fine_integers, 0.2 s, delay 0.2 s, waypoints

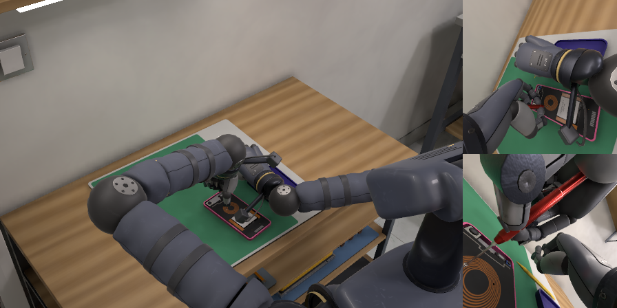R 681 37 835, 77 -5 -64, 62 31 73, 0, tips 35 65 102, 21 42 64, 5 40 64, -10 38 59, -22 38 55. L 553 112 844, -17 13 -98, -93 30 20, 0, tips 18 -36 106, 18 -57 108, 6 -45 63, -10 -43 56, -22 -42 51. Base. Camera -283 470 1796, 69 -31 -66, -39 -92 2
68064,3658,83543,13958,18722,6046,0,3476,6511,10194,2069,4174,6392,536,4004,6422,-986,3797,5900,-2212,3779,5484,55331,11177,84378,17913,-24871,-3219,0,1835,-3623,10636,1846,-5689,10782,592,-4540,6310,-979,-4314,5598,-2194,-4162,5069,0,0,0

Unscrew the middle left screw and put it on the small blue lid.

68091,3615,83519,13867,18802,6077,0,3431,6546,10167,2059,4167,6455,538,3973,6426,-988,3801,5892,-2180,3737,5499,55220,11131,84115,19331,-23654,-3214,0,1959,-4522,10144,1974,-5118,10524,601,-4526,6312,-998,-4250,5574,-2159,-4165,5062,3,-3,-9
